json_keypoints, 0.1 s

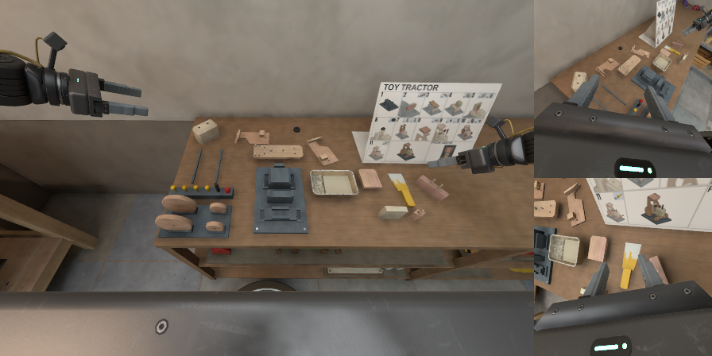R 518 -546 931, 43 40 -81, 38 -89 -24, 52. L 557 317 1126, 43 -75 -50, -86 -50 0, 80. Base. Head 0 55. Camera 122 0 1413, 57 0 -82, 0 -100 0
{"right": {"points": [465.9, -594.0, 1028.3, 504.1, -514.1, 939.6, 531.5, -578.5, 922.6]}, "left": {"points": [505.1, 407.1, 1185.8, 514.0, 292.2, 1125.6, 600.4, 342.5, 1125.4]}, "base": [0.0, 0.0, 0.000], "head": [-0.002, 0.959]}

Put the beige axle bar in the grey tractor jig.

{"right": {"points": [459.5, -627.9, 995.3, 492.6, -559.3, 895.8, 527.8, -621.9, 890.4]}, "left": {"points": [505.5, 407.2, 1185.5, 514.3, 292.4, 1125.3, 600.7, 342.6, 1125.1]}}
